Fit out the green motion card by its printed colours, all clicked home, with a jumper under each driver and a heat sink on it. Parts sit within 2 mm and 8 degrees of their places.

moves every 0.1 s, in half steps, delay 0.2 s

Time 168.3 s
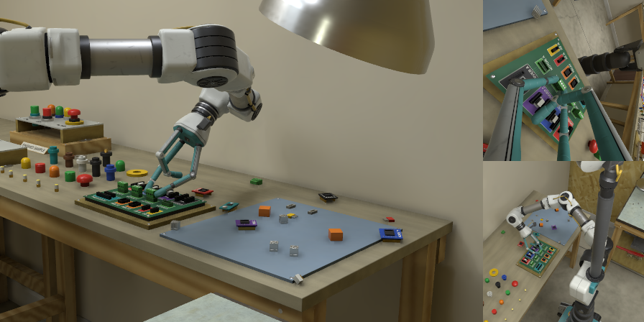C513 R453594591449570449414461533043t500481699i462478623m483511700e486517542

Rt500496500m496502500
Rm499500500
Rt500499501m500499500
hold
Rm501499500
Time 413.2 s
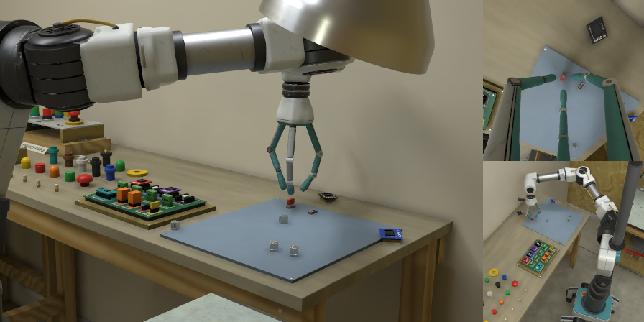C513 R532593594500600500574500433035t500476700i521512700m480512699e530508505

hold
R497502499t500503500i497498500m502499500
R497508499t500503499i497498499m503498499
R497518499t500507498i491495497m509495497
R497524499t500500501i499500500m500500501
R496526499t500503499i495497499m504498499
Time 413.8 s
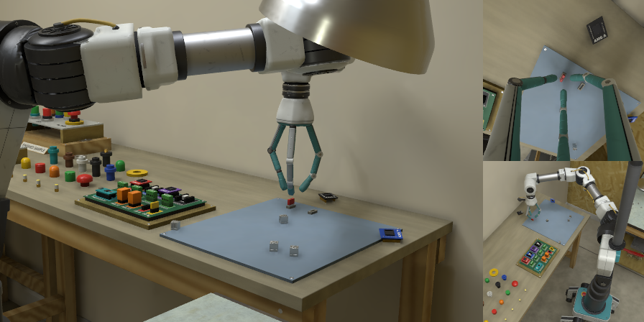C513 R532594594500600500574500433029t500479699i518510699m482510699e530509505

R496522499t500499501i502501502m498501502
R497514499
R497508499t500499501m498501501
hold
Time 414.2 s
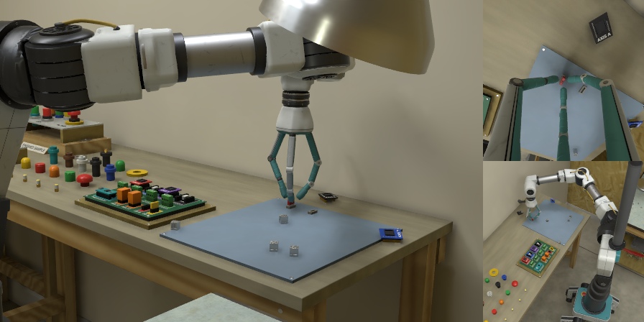C513 R532598594500600500574500433023t500481699i515509699m484509699e530511506

hold
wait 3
Rt500505500i495497500m504497500
hold
Rt500505500i495497500m504498500
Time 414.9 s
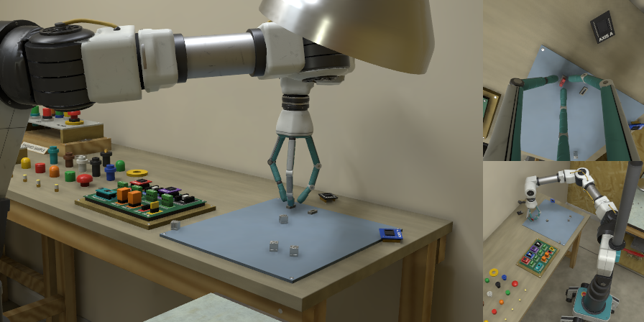C513 R532599594500600500574500433025t500481700i516509700m484510700e530511506

Rt500505500i495497500m505498500
Rt500505500i495497500m504498500
Rt500505500i495497500m504497500
Rt500501499i498499499m501499499
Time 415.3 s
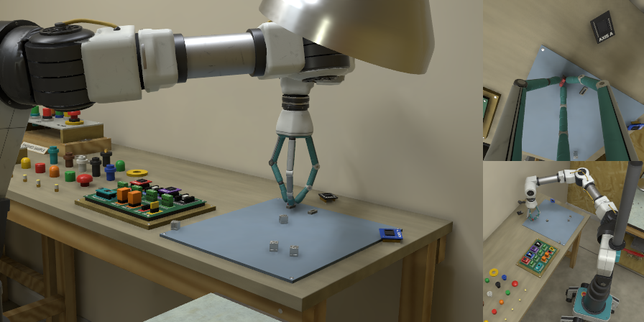C513 R532599594500600500574500433010t500488700i509505700m490506700e530511506

Rt500506498i493495497m507496497
Rt500511495i487491493m513492494
Rt500515494i484489492m515490493
Ri487489493m511491494
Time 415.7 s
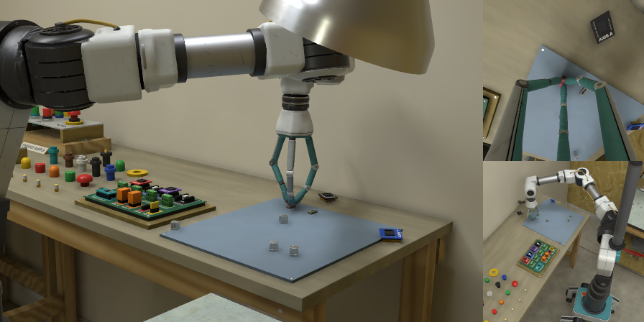C513 R532599594500600500574500433004t500490699i505505699m494505698e530511506

Rm511491495
Rm511490495
Ri488488493m510490495
Ri486490493m513491494
hold
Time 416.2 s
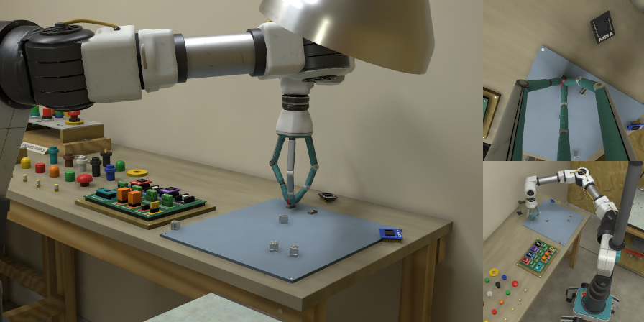C513 R532599594500600500574500433002t500491699i504504698m495504698e530511506

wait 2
R497496499
R497492499
R497484499
R497472499
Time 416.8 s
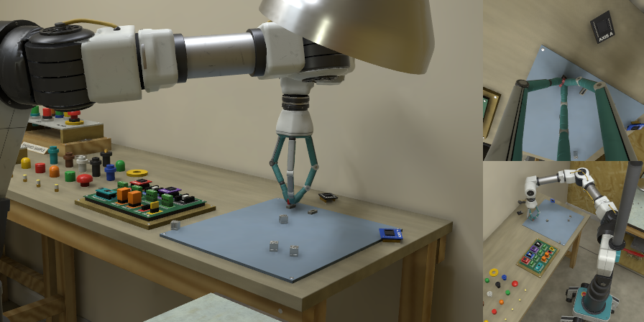C513 R532599594500600500574500433002t500491699i504504698m495505698e530511506

R497466499
R497464499
R497470499498500501500
R497478499
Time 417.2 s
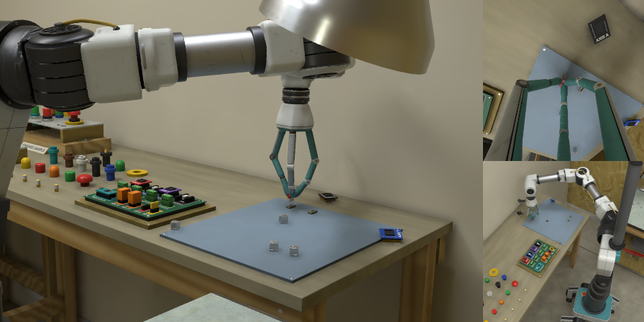C513 R532594594500600500574500433002t500491699i504504698m495505698e530509505

R496488499
hold
hold
hold
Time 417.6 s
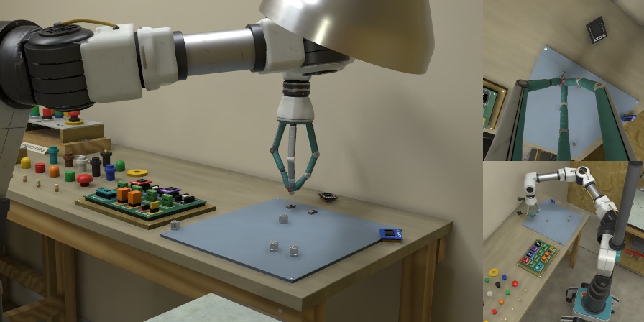C513 R532592594500600500574500433002t500491699i504504698m495505698e530508506

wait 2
R492496496
R483496493
R457492487501500504500
R429490480503500508500e504498482
R398486475501500510500e504494475
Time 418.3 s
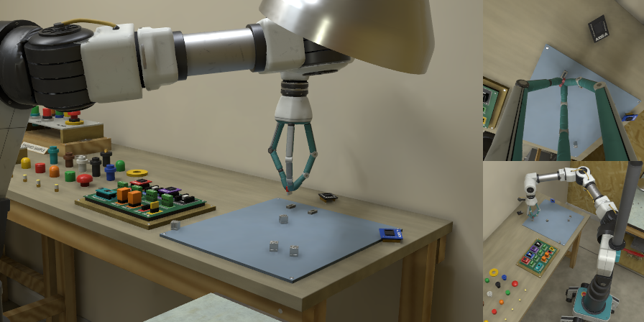C513 R529592593499600500574501433002t500491699i504504698m495505698e530508505

R378484467502500512500e504496475
R366484463503498514500e504498475
R361484462503498516500
R361486462503498516500
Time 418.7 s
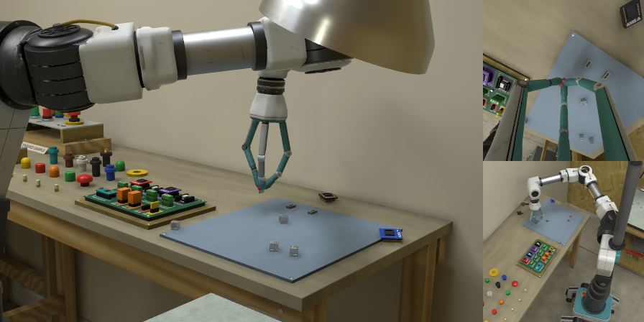C513 R509589589492600502574507433002t500491699i504504698m495505698e531507500

R361484462502500516500
R360484463502500516500
R361486462502500516500
R367490464503498514500e499502509
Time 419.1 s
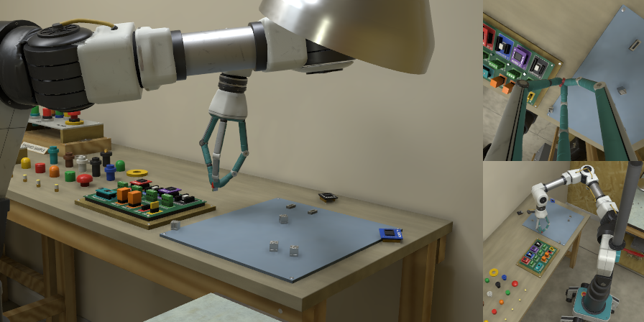C513 R484587582483599504573515434002t500491699i504504698m495505698e531507499

R378492467503498514500e498498511
R399498472502498512500
R422508479501500510500
R450522486
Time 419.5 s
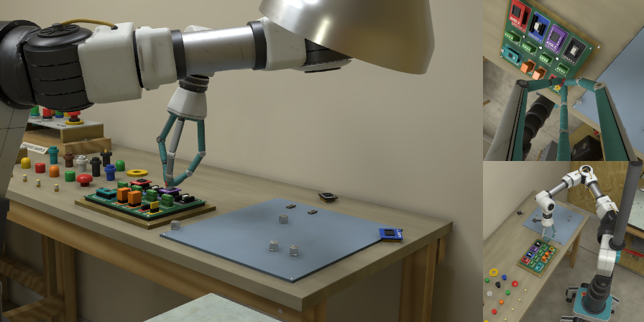C513 R462586577476597505573522435002t500491699i504504698m495505698e531507501

R472534493
R486534496
R495524498501500502500
hold
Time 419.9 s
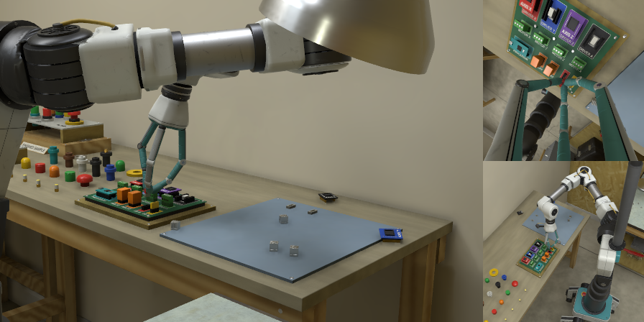C513 R455591575473596506572524435002t500491699i504504698m495505698e531509504

hold
hold
Ri487489494
hold
hold
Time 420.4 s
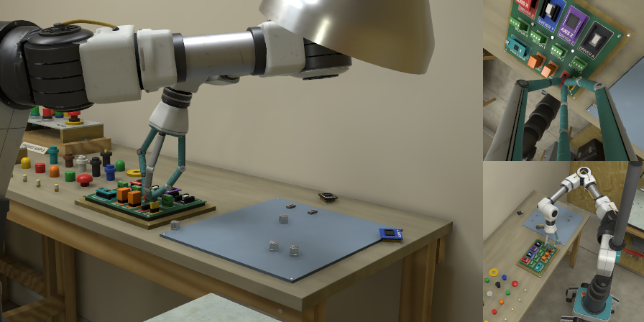C513 R455593575473596506572525435002t500491699i504504698m495505698e531510503

hold
R494502500
R492504501
R492508501
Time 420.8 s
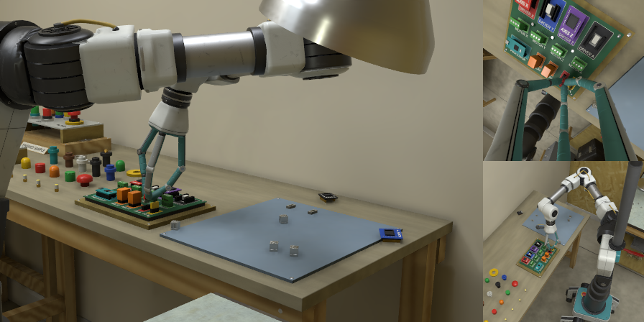C513 R455593575473596506572525435002t500491699i504504699m495505698e531510503

R494506500
R496504499
R497502499
R497500499499500498500
